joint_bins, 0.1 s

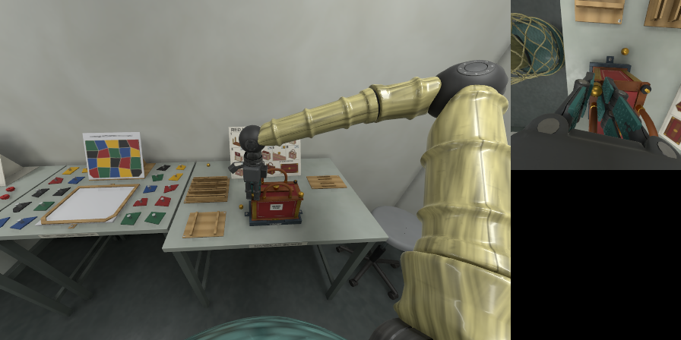R joints 128 42 55 123 -70 -70 4, 599 -141 181, 0 0 -100, 90 -43 0, 17. Torso joints 605. Base. Camera 134 -24 648, 78 -21 -59, -26 -97 0

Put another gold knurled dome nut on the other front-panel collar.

131 127 124 128 130 130 165 1 128 128 128 128
